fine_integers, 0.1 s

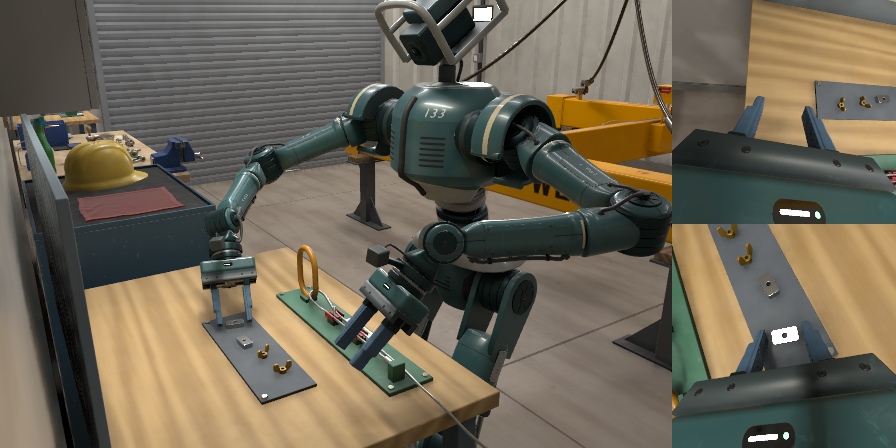R 562 -44 23, 22 61 -76, 94 -33 0, 48. L 539 329 116, 67 -18 -72, -26 -97 0, 54. Base. Camera 981 945 558, -54 -79 -31, -82 57 -2
56188,-4360,2316,-21423,-15137,-7933,4801,53934,32917,11558,27972,-3606,11347,5355,0,0,0

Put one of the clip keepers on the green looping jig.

56189,-4359,2316,-21431,-15134,-7929,801,53936,32917,11556,27971,-3605,11344,5355,2,-1,0
